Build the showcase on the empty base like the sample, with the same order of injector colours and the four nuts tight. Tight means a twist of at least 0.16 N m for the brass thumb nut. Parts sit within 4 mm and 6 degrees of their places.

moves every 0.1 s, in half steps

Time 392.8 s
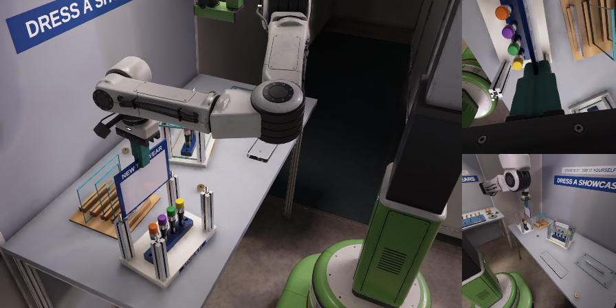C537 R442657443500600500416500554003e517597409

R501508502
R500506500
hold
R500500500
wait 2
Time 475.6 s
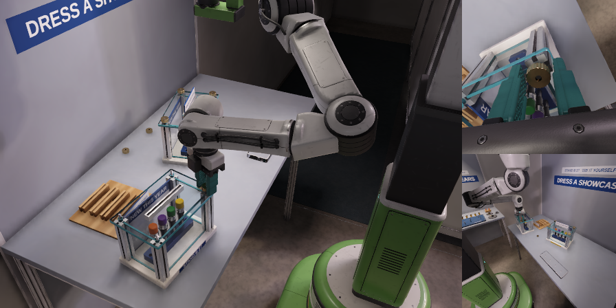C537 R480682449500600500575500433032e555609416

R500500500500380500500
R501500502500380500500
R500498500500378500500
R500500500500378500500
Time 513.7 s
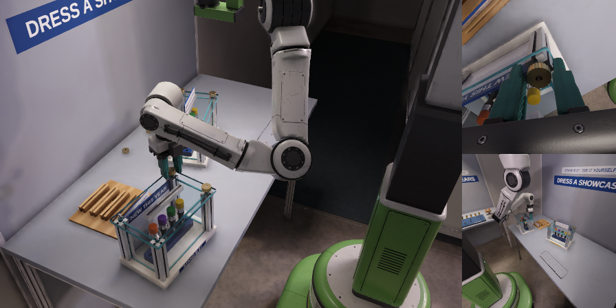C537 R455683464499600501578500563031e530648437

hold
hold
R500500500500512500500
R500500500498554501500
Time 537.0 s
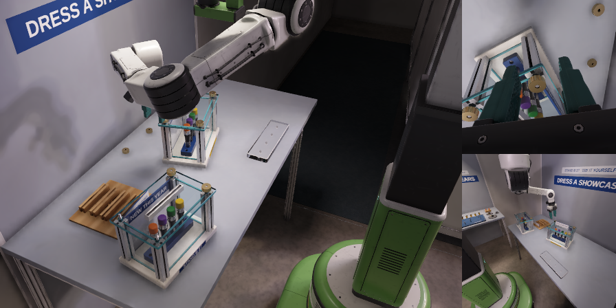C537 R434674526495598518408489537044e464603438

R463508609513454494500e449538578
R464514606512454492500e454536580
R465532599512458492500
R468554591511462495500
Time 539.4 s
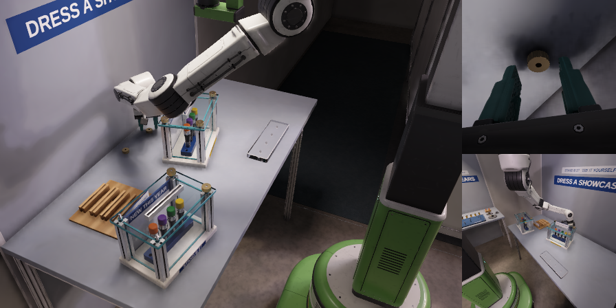C537 R416721577492595530403500475044e456635490

R500520500
R502506499
hold
hold
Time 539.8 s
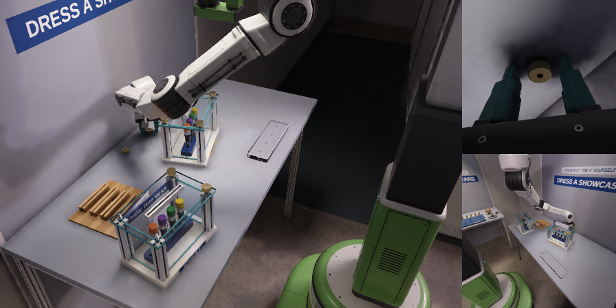C537 R416723577491595530403499475044e456637491

R500498500500500500460
R500498500500500500460
R500500500500500500460
R500500500
R500500500500500500462
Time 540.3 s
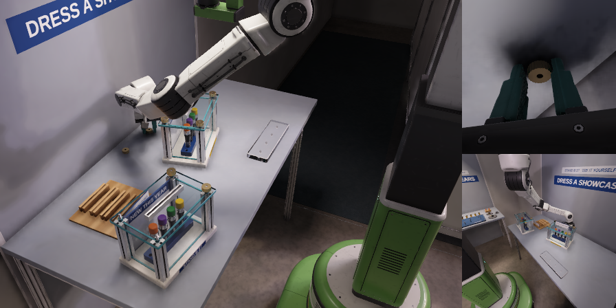C537 R416723577492595530403499475026e456637491

R500498500
hold
hold
R500494500
R499470498500498500500
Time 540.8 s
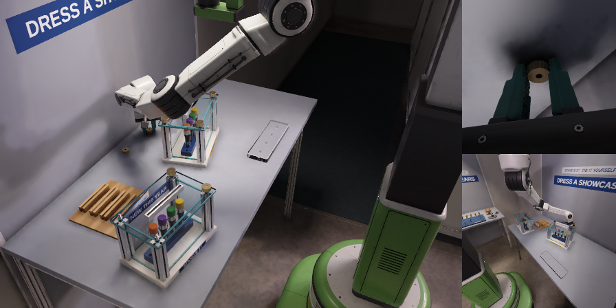C537 R416722577491595530403499475025e456637491

R501440493500496500500
R502416481500488500500e483466455
R505404469500478500500e485460441
R509404454499468498500e494464432
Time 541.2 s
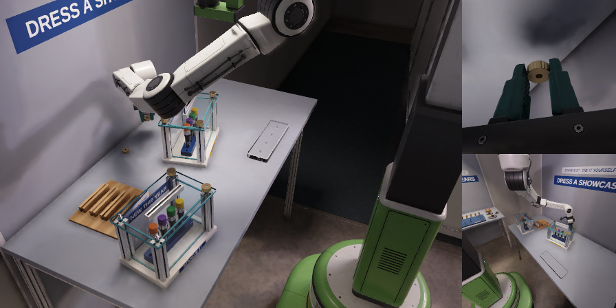C537 R417704572487595529407499463025e453630481

R512414441499460498500e504472429
R514436422499448498500
R515458406499438498500
R518472398500432500500
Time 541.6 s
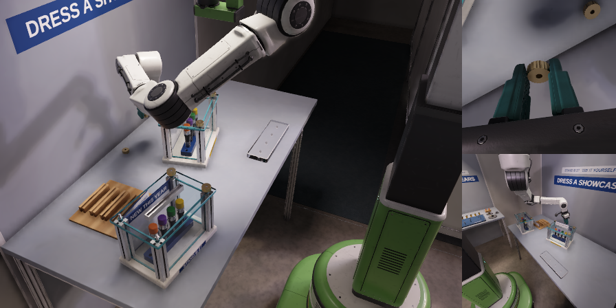C537 R419692554477595522429500430025e457627465

R520478397500432500500
R518478398500432500500e550512438
R518478398499430498500e549510445
R520480397499430498500
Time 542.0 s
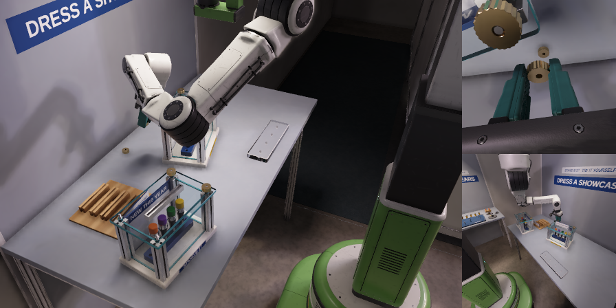C537 R423687533469595509472500404025e468630451

R521480397499432498500
R521480397497432499500
R521482397497432499500
R523482396500430500500e557512466
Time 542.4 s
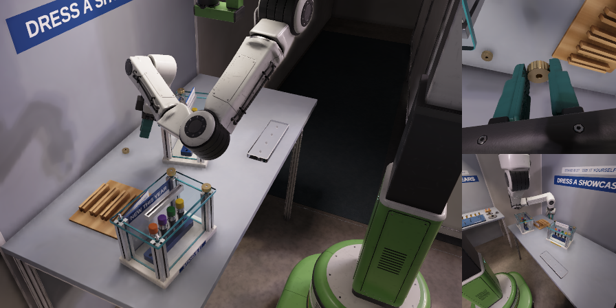C537 R427683511469595493521499402025e481634442

R523482396500430500500e558510468
R524482398500432500500e556510473
R525482399499432498500e552506475
R525482399499432498500e536482465
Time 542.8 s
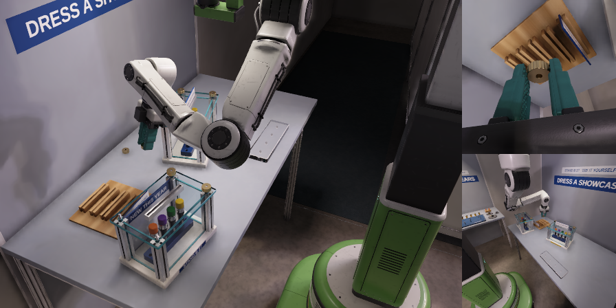C537 R433679489476595479566500425025e493635435

R525482399499432498500e523452451
R527484398500432500500e519436447
R526484401500432500500e521432446
R526484401500432500500e521428450
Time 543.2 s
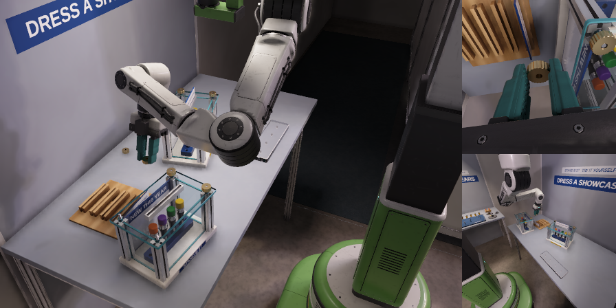C537 R438676468489595470594500466025e498624424

R526484401500432500500e522424454
R527484403500432500500e527426458
R528486405500432500500e527430465
R527486403500432500500e536454474
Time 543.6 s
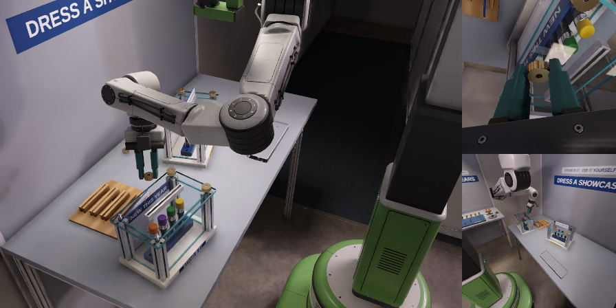C537 R443673447505595468599500516025e504608415

R526488406500432500500e545484483
R526488406500434500500
R526488406500434500500
R527488407500432500500e537498493
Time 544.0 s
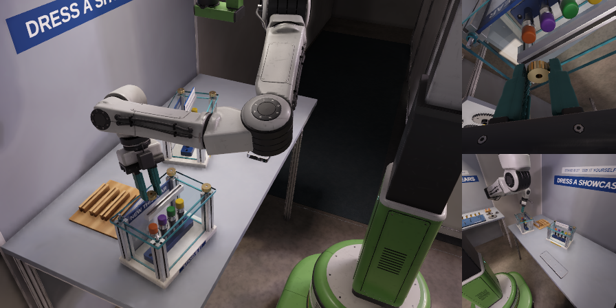C537 R449670426520595476579499562025e514607412

R525488408498434501500e526478490
R523492409498436501500e520476490
R522504416500440500500e513492496
R515524444500458500500
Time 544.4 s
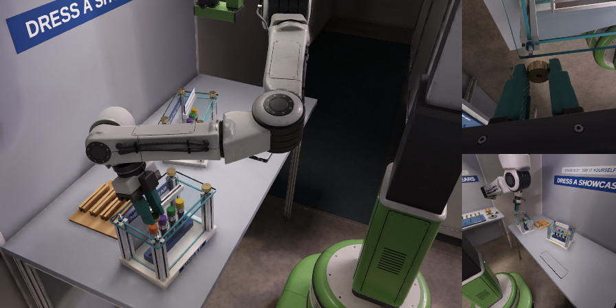C537 R454670408529595487543500590025e518604411

R508540474498480501500
R501530493
R500512500500500500500
hold
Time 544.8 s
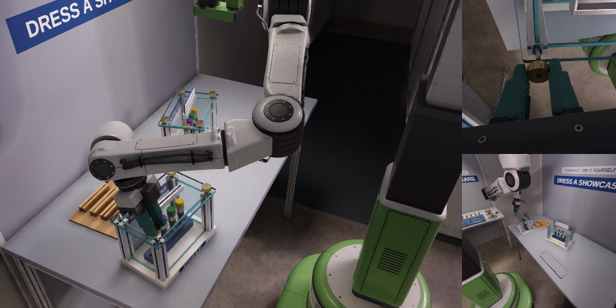C537 R454675406529595488539500592025e519607412

hold
R500498500
hold
R500502500
R500506500
R500510500
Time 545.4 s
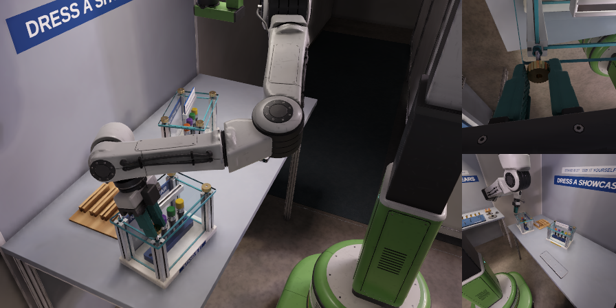C537 R454676406529595488539500592025e519607412

R500510500
R501508502
R501508502
R501508502
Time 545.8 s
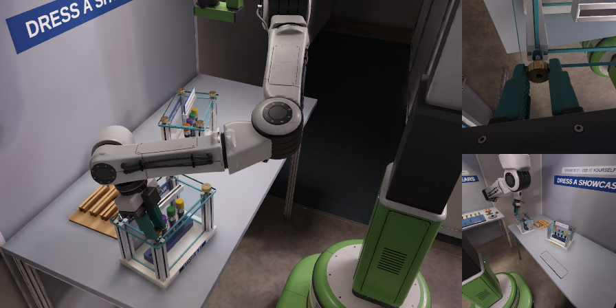C537 R454678406529595488539500592025e518608412

R500508500
R500508500
R500508500
R500506500
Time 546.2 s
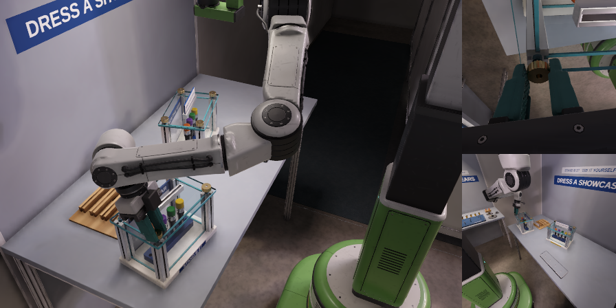C537 R454680406529595488539500592025e518609413

hold
hold
R500500500500500500510
R500500500500500500507
hold
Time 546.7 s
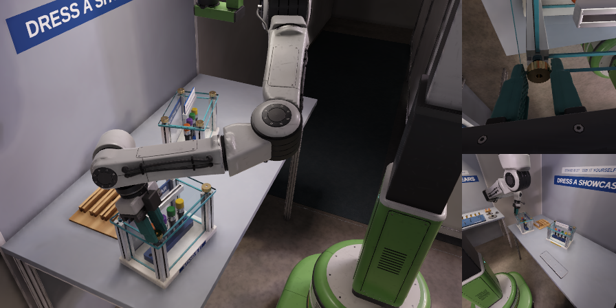C537 R454680406529595488539500592032e518610413

hold
R500500500501500502500
R500500500503500507500
R498502501504500513500
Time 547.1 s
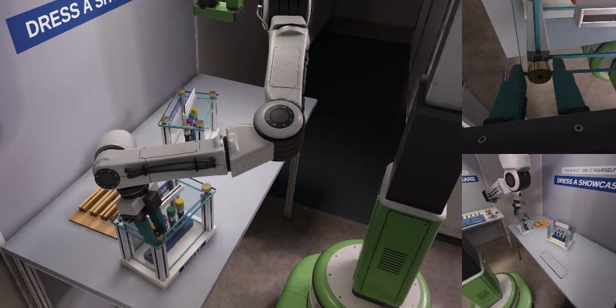C537 R454681406526596489539500592032e520610413

R498502501508500521500e540508501
R500502500509500524500
R500502500511500523500
R498504501511500523500
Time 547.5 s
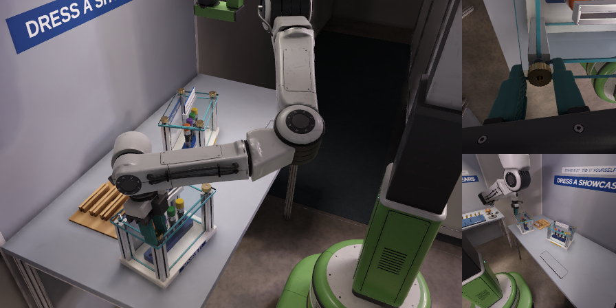C537 R453681406510599496539500592032e529613413

R498502501508500521500
R501500502505500515500
R501500502504500509500
hold
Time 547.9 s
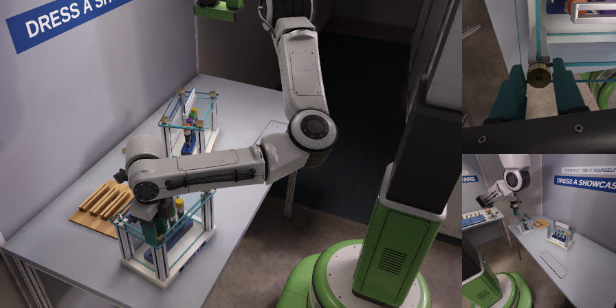C537 R453682406500600500539500592032e536617415

hold
R500500500500498500468
hold
hold
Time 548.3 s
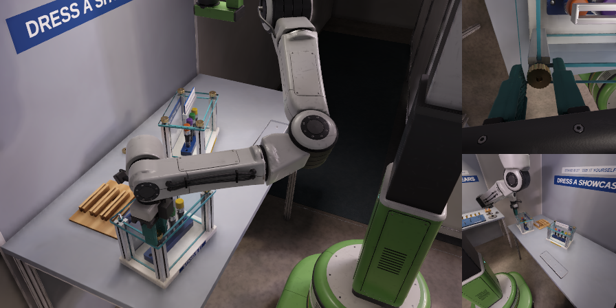C537 R453682406500600500538500592031e536617415

hold
hold
hold
R500498500499510498500
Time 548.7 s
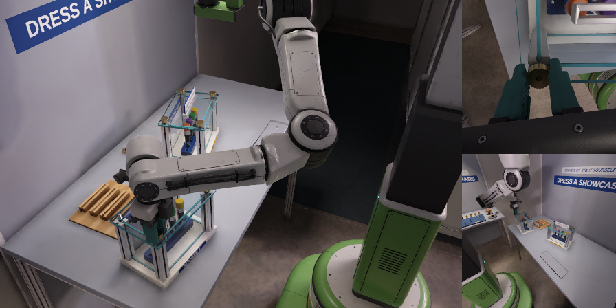C537 R453682406500600500539500592025e536617415

R500498500499550498500e496482491
R500498500500594500500
R500498500500618500500e498470487
R500498500500622500500
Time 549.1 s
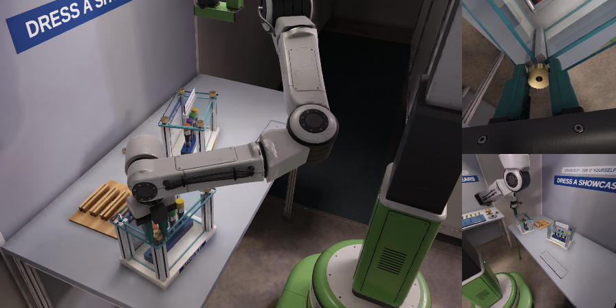C537 R454682407500600500588500547025e535612413

R499498498500622500500e495470489
R499498498500622500500
R497498499500622500500e493472490
R497498499498622501500
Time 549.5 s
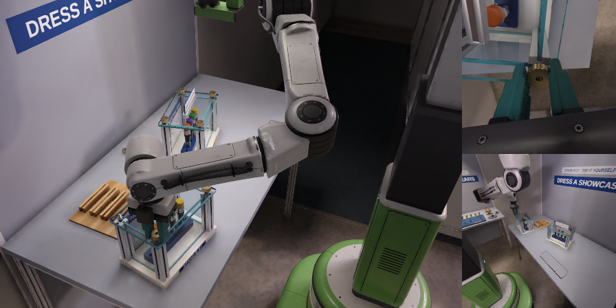C537 R454682407501600500592500460025e534607411

R497498499499622503500e494474492
R497498499501622502500
R497498499500622500500
R496498500498622501500e493482495
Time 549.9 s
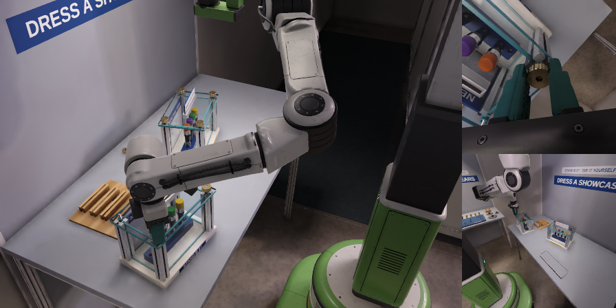C537 R454682406501600500526500404025e533603410

R496498500499622503500
R496498500501622502500e493480495
R496498500501622502500
R496498500501624502500e494484496
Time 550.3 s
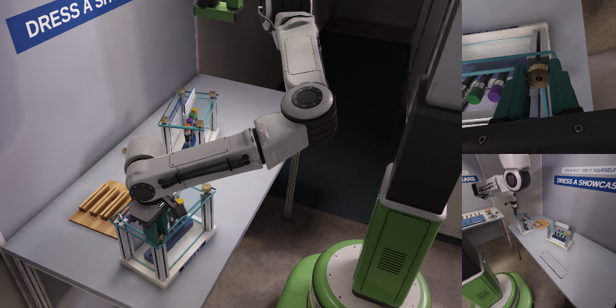C537 R454682406501600500441500419025e532599409

R496498502501624502500
R496498502501622502500e494484496
R496498502501622502500
R496498502501622502500
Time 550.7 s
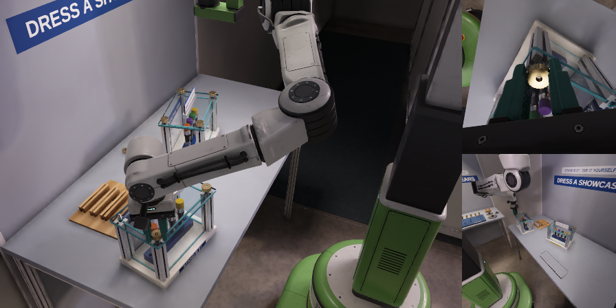C537 R454682406500600500400500496025e531596408

R497498504501622502500e495488498
R497498504501622502500
R499498503500622500500
R499498503500618500500e499490498
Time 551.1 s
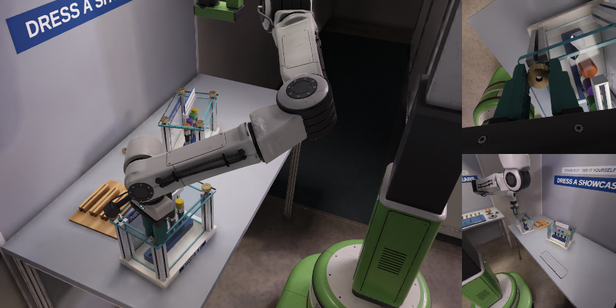C537 R454682406500600500434500575025e530594408

R499498503501598502500
R499498503500574500500e495488498
R499498503500548500500e484456494
R498498501500522500500e478458495
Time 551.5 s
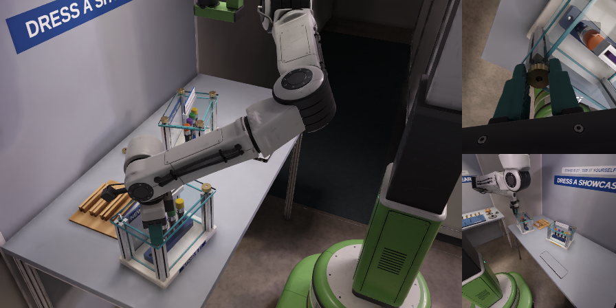C537 R453682406500600500476500597025e529589407

R500498500
hold
hold
R500498500500500500510
R500498500500500500507
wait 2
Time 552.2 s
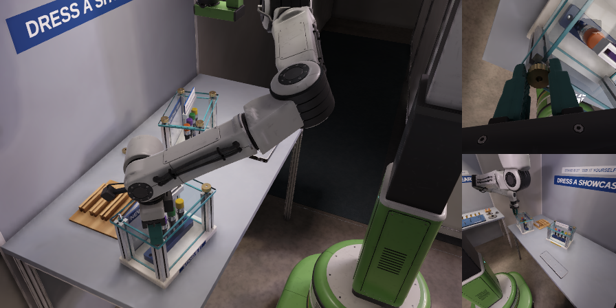C537 R453682406500600500477500597025e527587407

hold
hold
R501500502500492500500
R501500502500450500500e500500500
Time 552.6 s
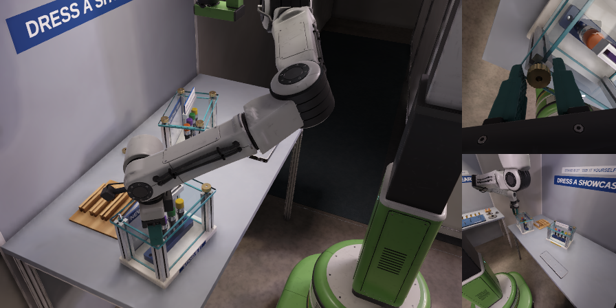C537 R453682406500600500475500597032e527587407

R500500500501404502500e502496499
R500500500501382502500
R500498500500380500500
R500498500500378500500e500500500
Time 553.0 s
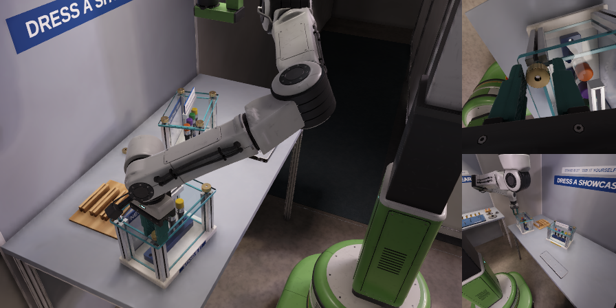C537 R453682406500600500414500551032e528587407

R500500500500378500500
R500500500500378500500
R500500500500378500500e500500500
R500498500500378500500
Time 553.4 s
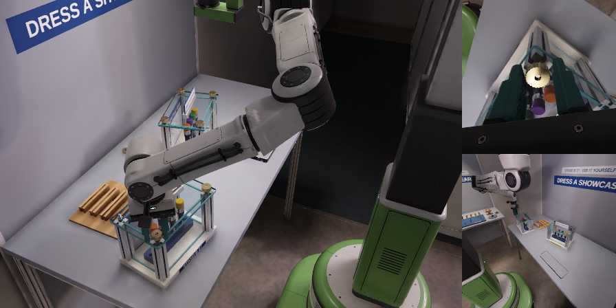C537 R453682406500600499406500465032e528588407

R500498500500378500500
R500500500500378500500e503506501
R500500500500378500500
R501500502500378500500e500500500
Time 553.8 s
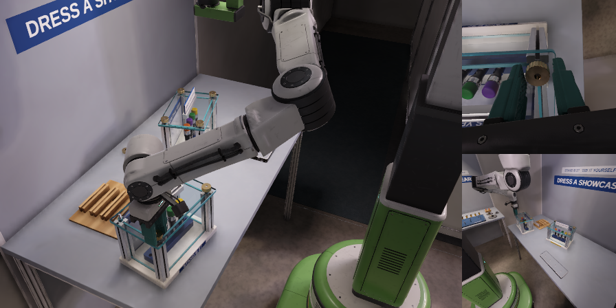C537 R453682406500600499469499405032e528589407

R503500501500378500500
R500498500500378500500e500502500
R500500500500378500500
R500500500500378500500e503506501
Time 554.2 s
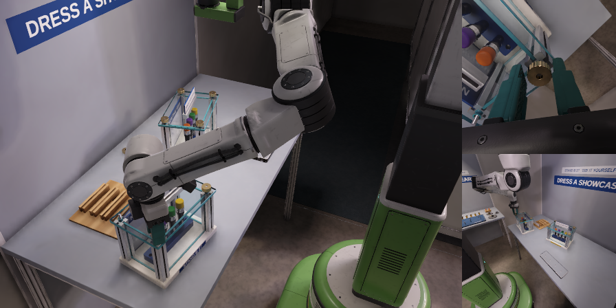C537 R453682406501600499555499416032e529590407

R500500500500378500500
R500498500498378501500e503506501
R500500500500378500500e503506501
R501500502500378500500
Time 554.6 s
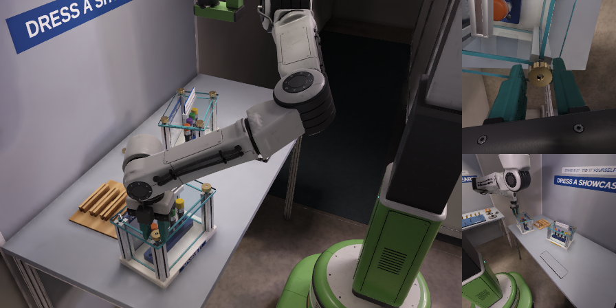C537 R453682406501600500600499491032e529591407

R500500500500378500500e507506501
R500500500498378501500
R500498500500378500500e503506501
R501498502501378502500
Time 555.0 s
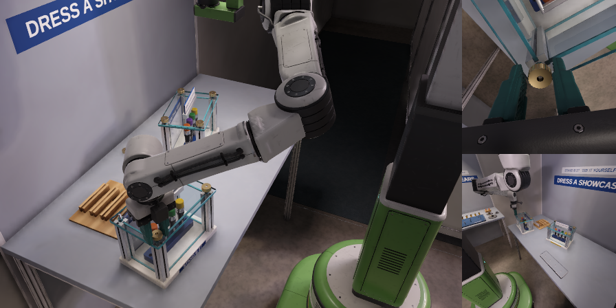C537 R453682406501600500569499572032e530593408

R502500499501386502500e507506501
R500500500500428500500
hold
R500500500500496500500
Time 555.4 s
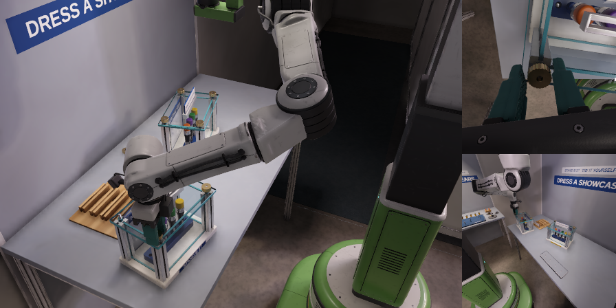C537 R453682406500600500522500598032e530594408

hold
R501500502500500500468
hold
hold
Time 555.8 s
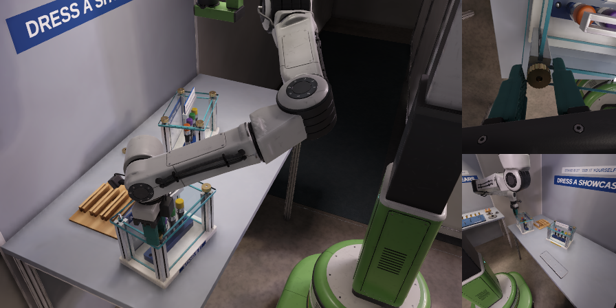C537 R453682406500600500521500598029e530594408

hold
hold
hold
R500500500500508500500
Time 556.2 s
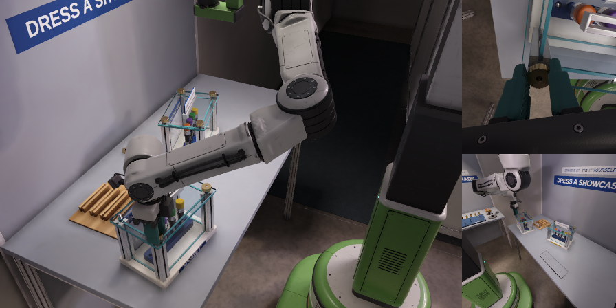C537 R453682406500600500522500598024e530594408

R500500500500550500500
R500500500500596500500
R500500500500618500500e495488498
R500500500500622500500
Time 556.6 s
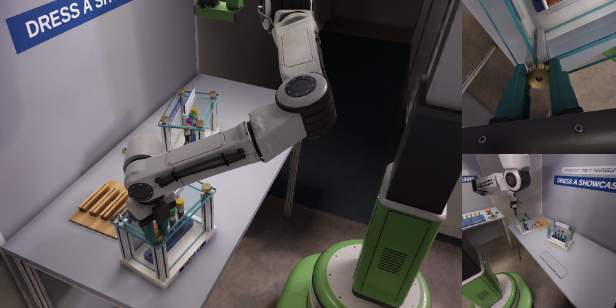C537 R454682407501600500579499561024e530593408

R499500498500622500500
R499500498500622500500e495488498
R499500498500622500500
R499500498500622500500
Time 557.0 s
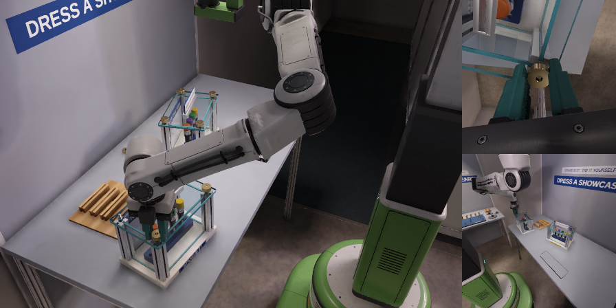C537 R454682407501600500597499477024e529591407

R497500499500622500500e497492499
R497500499500622500500
R496498497500622500500e497490499
R496498497501622502500
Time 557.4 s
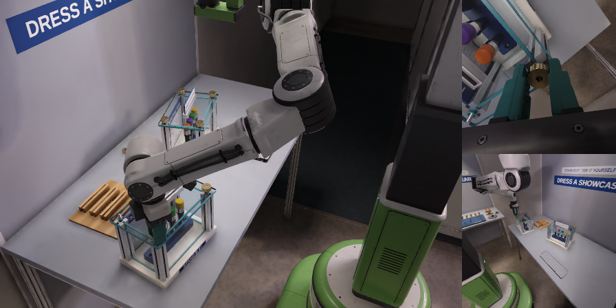C537 R454682406501600500542499409024e529590407

R496498500499622503500e497492499
R496500500499616503500
R496498500500588500500
R496498500500558500500
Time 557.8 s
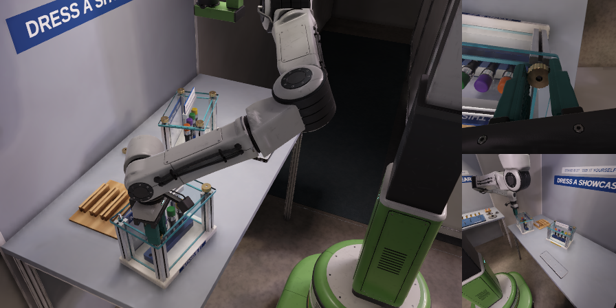C537 R454682406501600500471500404024e529589407

R496498500501544502500e497492499
R496498500501542502500
R496498500501540502500
R496498502501546502500
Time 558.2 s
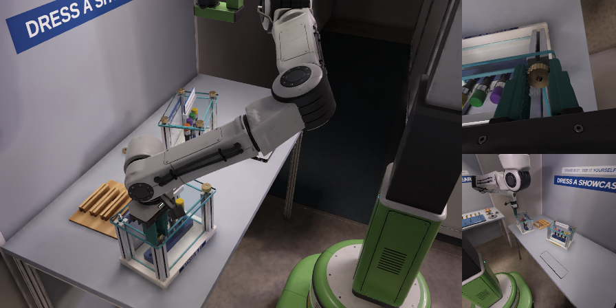C537 R454682406501600500443500418024e528588407

R496498502501574502500
R496498502501604502500e496498500
R496498502500618500500
R496498502500620500500e497492499
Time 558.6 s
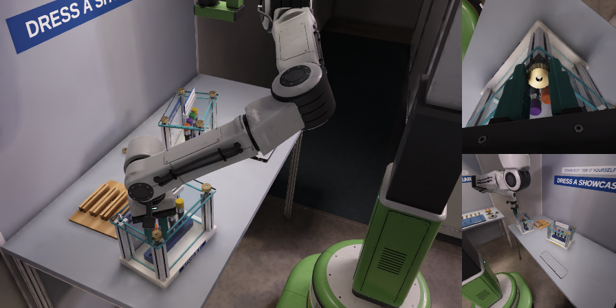C537 R454682406500600499402500478024e528588407

R496498502501622502500
R497498504500622500500e496498500
R499498503500622500500
R499498503502622499500e496498500
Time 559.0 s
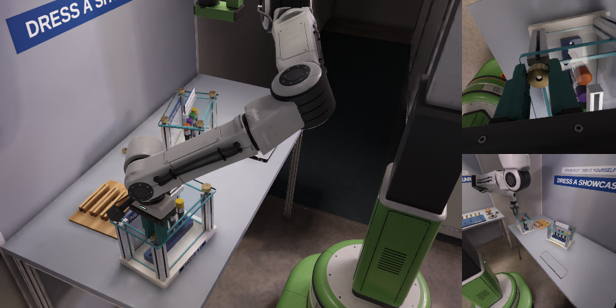C537 R454682406500600499422500563024e528587407

R499498503502622499500
R499498503502614499500e496498500
R499498503501572502500
R500498500501528502500
